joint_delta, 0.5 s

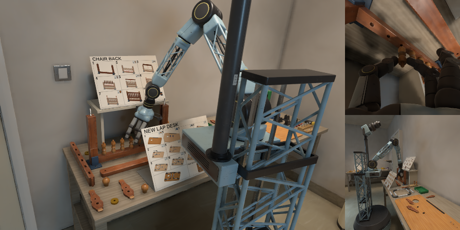R joints 0 41 32 122 -53 15 -63, 581 304 873, 14 22 -97, -74 67 5, 19, tips 0 -23 175, 30 95 176, 0 19 177, -30 94 176. Torso joints 533. Base. Camera -628 640 1469, 85 -38 -35, -39 -92 6

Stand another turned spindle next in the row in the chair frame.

R491502488502494491507485t500509497m500486495r500500500 B500500500
